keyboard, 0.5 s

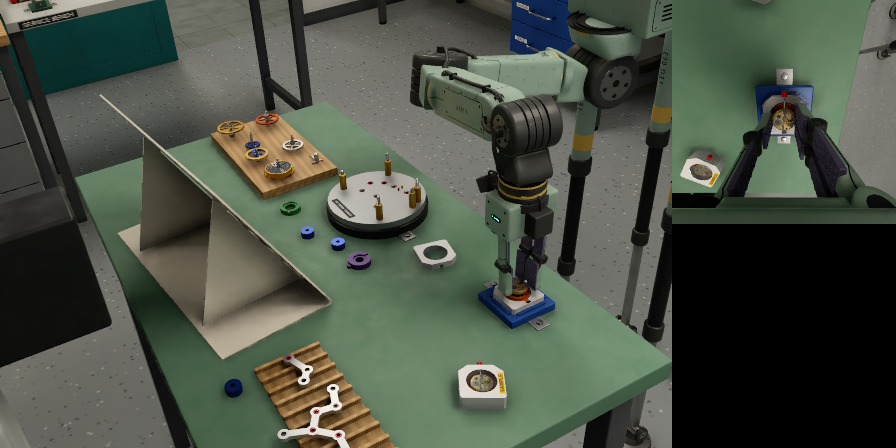R 202 677 824, 1 100 0, 88 -1 47, 28. Camera 729, -5 56 83, 100 9 0

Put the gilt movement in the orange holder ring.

> f4 x4
